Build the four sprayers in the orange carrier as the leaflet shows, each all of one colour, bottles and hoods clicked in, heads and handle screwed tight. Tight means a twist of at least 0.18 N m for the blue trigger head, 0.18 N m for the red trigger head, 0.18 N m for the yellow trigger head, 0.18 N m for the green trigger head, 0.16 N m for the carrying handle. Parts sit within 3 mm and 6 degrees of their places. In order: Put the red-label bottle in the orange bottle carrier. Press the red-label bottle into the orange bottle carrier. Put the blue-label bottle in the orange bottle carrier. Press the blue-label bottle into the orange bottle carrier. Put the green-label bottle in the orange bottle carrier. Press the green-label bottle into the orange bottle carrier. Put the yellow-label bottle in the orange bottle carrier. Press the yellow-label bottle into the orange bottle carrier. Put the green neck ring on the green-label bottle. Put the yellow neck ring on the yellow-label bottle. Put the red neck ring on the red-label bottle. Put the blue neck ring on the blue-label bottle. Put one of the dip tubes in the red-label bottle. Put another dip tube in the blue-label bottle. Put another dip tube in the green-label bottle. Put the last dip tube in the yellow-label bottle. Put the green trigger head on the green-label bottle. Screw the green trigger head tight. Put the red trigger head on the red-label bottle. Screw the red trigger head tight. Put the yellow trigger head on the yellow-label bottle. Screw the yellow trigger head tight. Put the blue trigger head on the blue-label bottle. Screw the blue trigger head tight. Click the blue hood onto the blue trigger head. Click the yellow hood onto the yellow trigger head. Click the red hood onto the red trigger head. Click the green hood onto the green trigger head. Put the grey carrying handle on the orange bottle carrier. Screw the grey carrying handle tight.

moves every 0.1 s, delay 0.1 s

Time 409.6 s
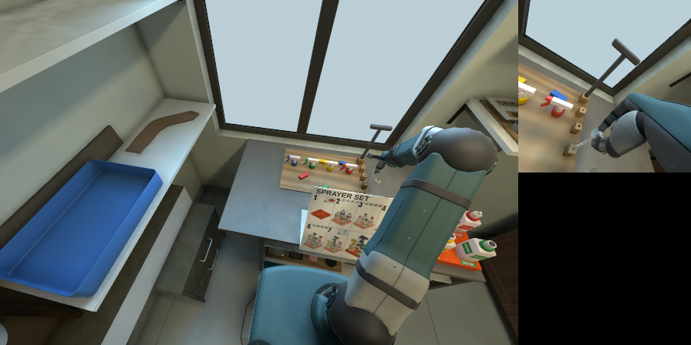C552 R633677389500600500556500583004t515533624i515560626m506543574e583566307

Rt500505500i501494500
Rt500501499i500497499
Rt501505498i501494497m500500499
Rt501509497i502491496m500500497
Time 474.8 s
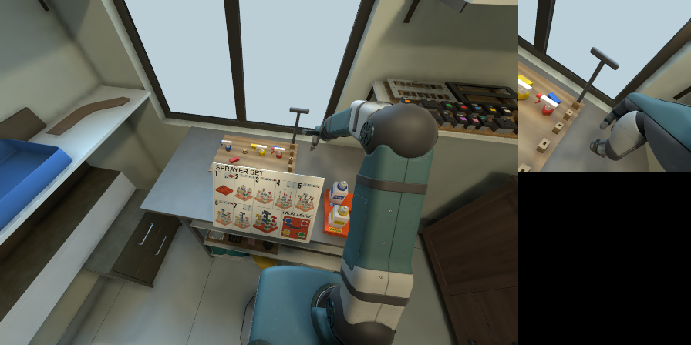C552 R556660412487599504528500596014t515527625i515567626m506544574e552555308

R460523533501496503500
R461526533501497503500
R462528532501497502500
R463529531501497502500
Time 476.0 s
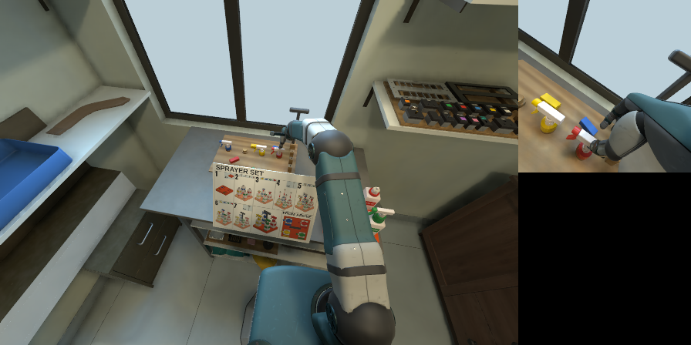C552 R526683437481598503519500598014t515527625i515567626m506544574e540587331

R500519499
R500522500
R500517500t500506500i500495500
R500510499
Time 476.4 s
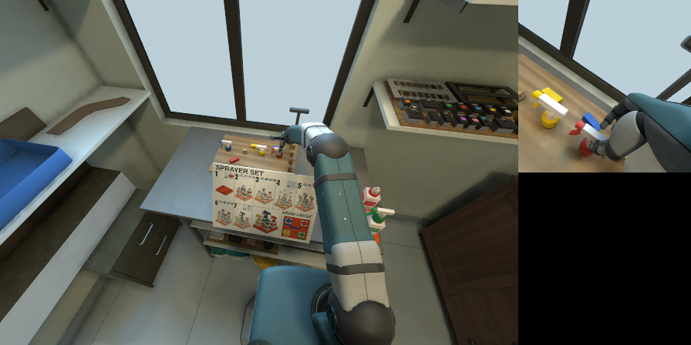C552 R526690437481598503519500598014t515527625i515567626m506544574e540590332

Rt500506500i500494500
Rt500505500i500494500
Rt500505500i501494500
Rt500501500
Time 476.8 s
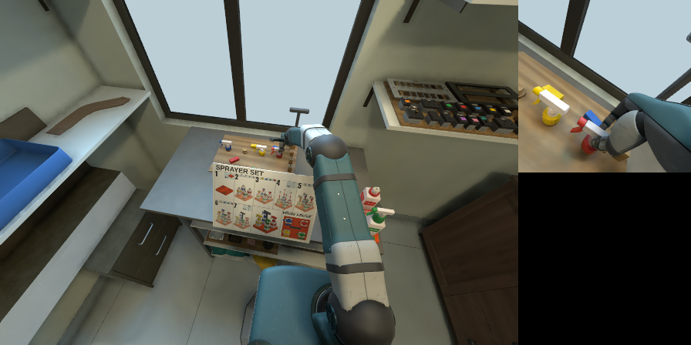C552 R526692437481598504519500598004t515534625i515560626m506544574e539592333

Rt500504498i501495498m500500499
Rt501509497i501492497m500500497
R500500500500499499500t501512496i501490496
R499500501499492494500m500500497
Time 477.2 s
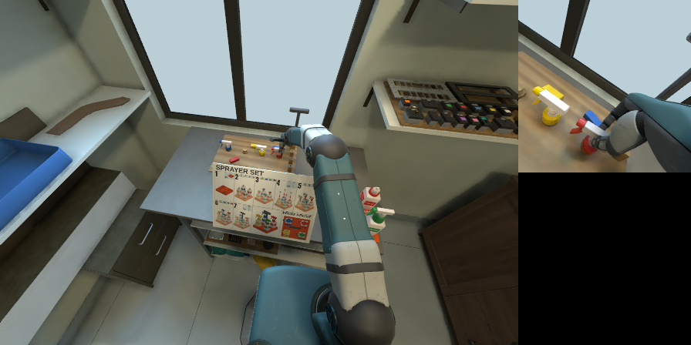C552 R526692437481598504519500598003t515534624i516559626m506544572e540592333

R498501501499484488500m500500497
R497501501500478484500t501511497m500500497
R496500500501475482500i502490497m500500497
R496501499502474481500
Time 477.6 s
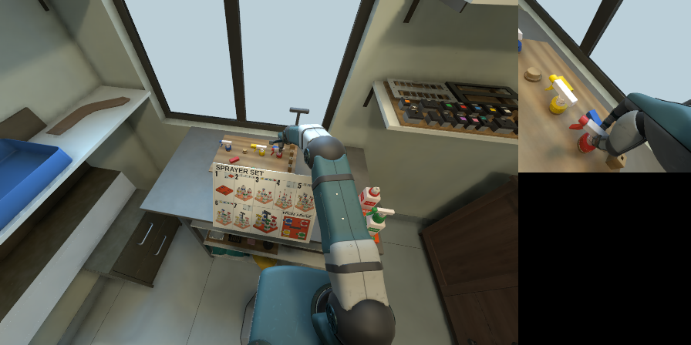C552 R526692437498600501494499600002t516534624i516558625m506544569e539593333

R496501498504474481500m500500497
R497501498506475482500
R497501497508475482500m500500497
R498502497510476481500
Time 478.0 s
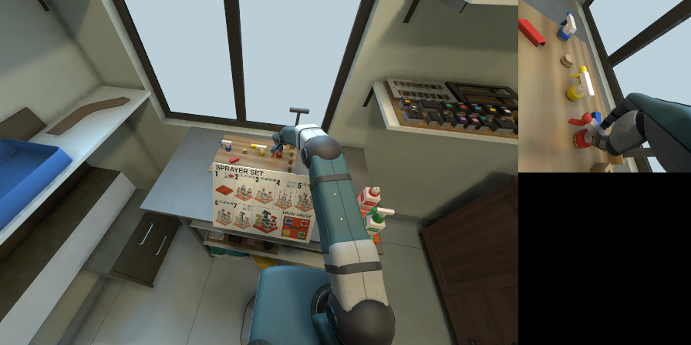C552 R525692437523597512458499591002t516535624i516559626m507544566e537593333

R498502496512477481500m500501497
R498503496515479481500
R498503496517480482500
R499503496517484483500
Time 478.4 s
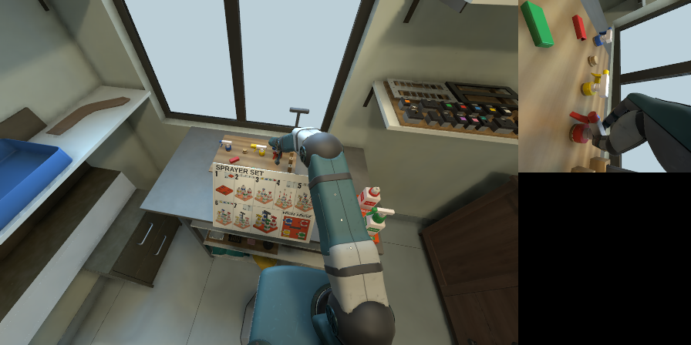C552 R525693436540582540430499572002t515535624i516559626m507545563e535589331

R500503497515488486500t501508498i501492498
R500502498509493492500t500502499i500497499
Rt500499500i500501500
Rt500497500i500503500
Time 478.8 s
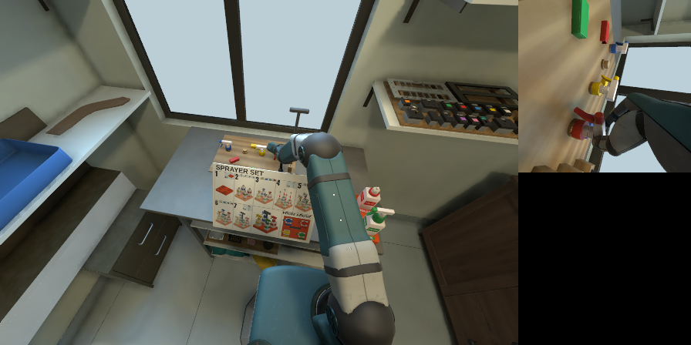C552 R525693436545567559420500560003t515534624i516559626m507545563e534589331

R501500500500500500500t500495500i500505500
Rt500494500i499506500m500499505
Rt500496500i499504500m500499504
Rt500499500i499501500m500499507
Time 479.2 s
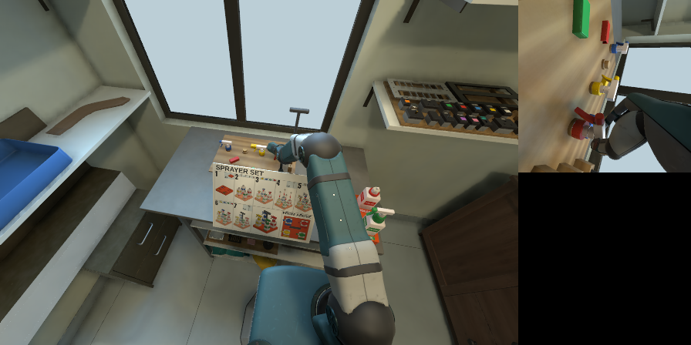C552 R525693436545566560420500560011t515529624i516565626m507544565e534589331

hold
Rm500501504
Rm500500502
Rm500500502
Rm500500502
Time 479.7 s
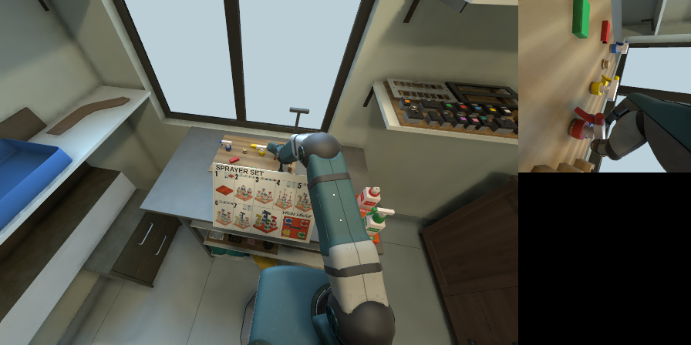C552 R525693436545566559420500560012t515528624i515565626m507544572e534589331

Rm500500502
R500499501497502503500
R500499501494505506500m499500501
R501497502491507508500
R501497502490508509500m500500501
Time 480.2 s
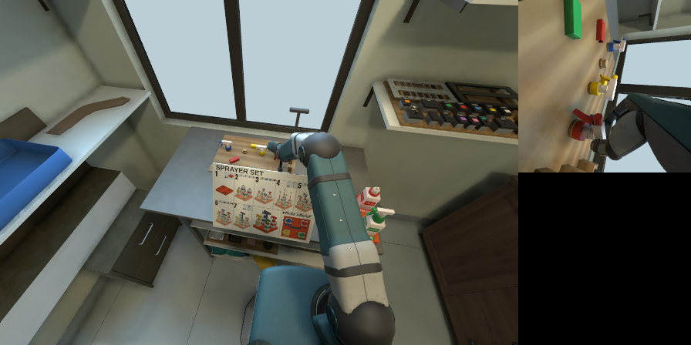C552 R525693436544572553423499564011t515528624i515565626m506544574e534589331

R500498502491508508500
R500499501493506506500
R500499501496503503500
hold
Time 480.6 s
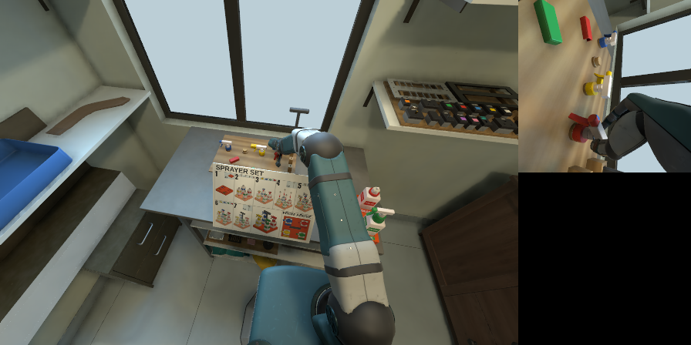C552 R525692436541582540430500571011t515528624i515565626m506544574e535589331

hold
Rt500505500i501493500
hold
Rt500505500i501493500
Rt500505500i501493500
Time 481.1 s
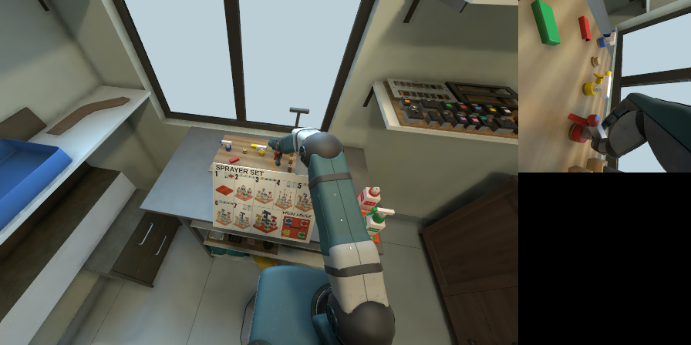C552 R525692436541582540430500571006t515532625i516560626m506544574e535589331

Rt500503499i500495498
Rt501509497i501489496m500500497
Rt502515494i503485493
Rt502516494i503485494m500500497
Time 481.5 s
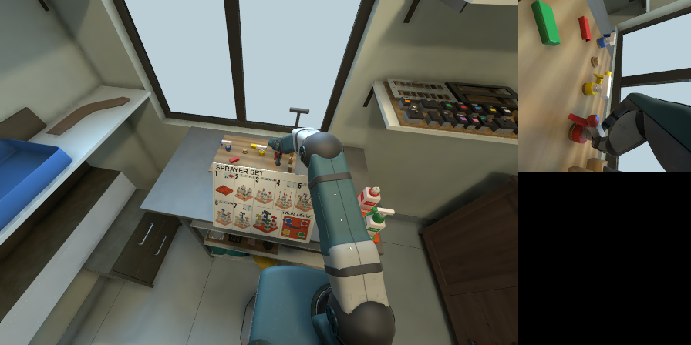C552 R525692436541582540430500571003t515533625i516557626m506544574e535589331

Rt501517495i502484494m500500497
Ri502484494m500500497
Rm500500497
Rm500500497
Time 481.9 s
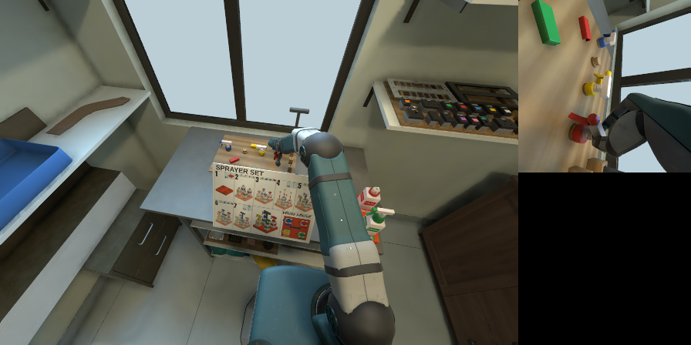C552 R525692436541582540430500571002t515534624i516558626m507544569e535589331

hold
R500498500m500500497
R501489499
R503480498500501500500m500500497
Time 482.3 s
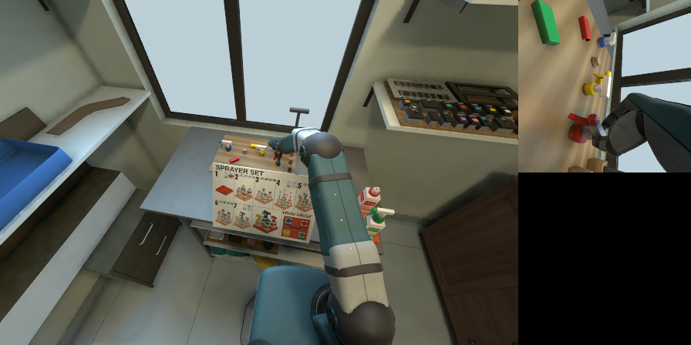C552 R525692436541582540430500571002t515534624i516558626m507544566e535589331

R512476494500502501500
R523476490499504500500
R533474486499505500500m500501499
R540472483500506500500
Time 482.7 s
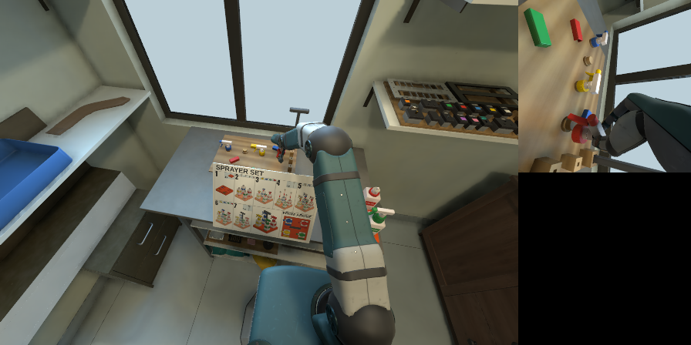C552 R530683434541583538432500573002t515534624i517558626m507544563e537581328

R542472480500507500500
R544473479500507500500
R545474478500507500500
R546476477499507500500
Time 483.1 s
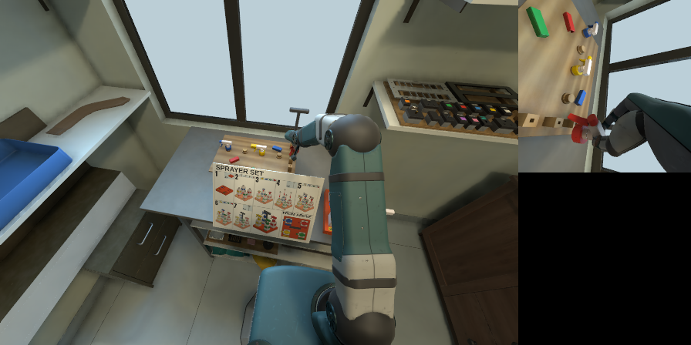C552 R546672426544583535439499579002t515534624i517558626m507545563e544568320

R546479475499508500500
R546482473499508500500
R544487472500508500500
R541491473500507500500
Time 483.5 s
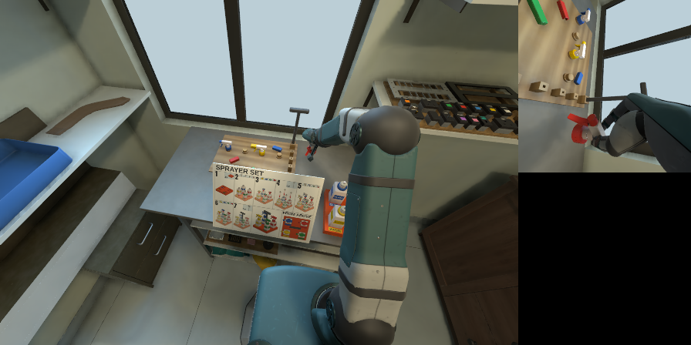C552 R564663415548583529448500586002t515534624i517558626m507545563e551558311

R531495479499506500500
R522498485499504500500t502516495
R517500488500503499500
R518500487500503499500
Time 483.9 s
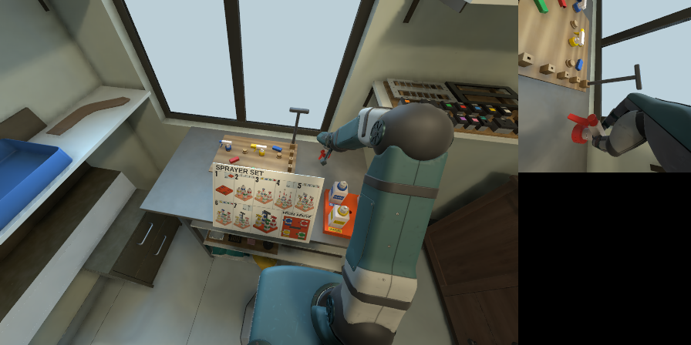C552 R577660406550583525456500590002t515534624i517558626m507545563e555553306

R524498479500505500500
R532497470500507500500
R536495464500509500500
R537493461499509500500
